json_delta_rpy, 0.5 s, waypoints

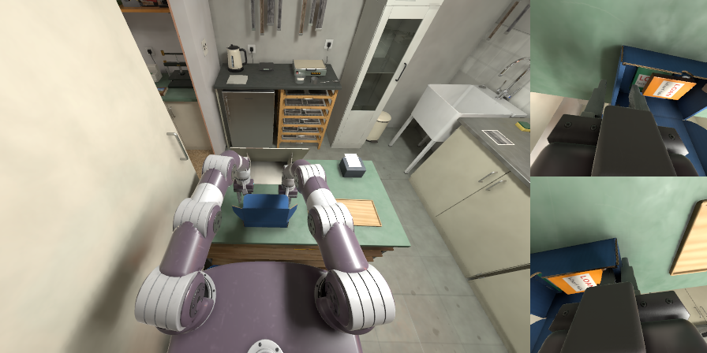R 522 -116 915, -21 0 -98, -2 -100 0, 13. L 519 105 968, -25 1 -97, -2 -100 0, 43. Base. Head 0 52. Camera 21 0 1797, 62 0 -79, 0 -100 0

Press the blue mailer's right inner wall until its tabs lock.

{"right": {"position": {"x": 0.2, "y": 0.0, "z": 0.1}, "rotation": {"roll": 0.0, "pitch": 0.5, "yaw": 0.2}, "grip": 0.00}, "left": {"position": {"x": 0.0, "y": 0.1, "z": 0.5}, "rotation": {"roll": -0.2, "pitch": 0.3, "yaw": 0.0}, "grip": 0.00}, "base": {"forward": 0.0, "left": 0.4, "turn_left": 0.0}}
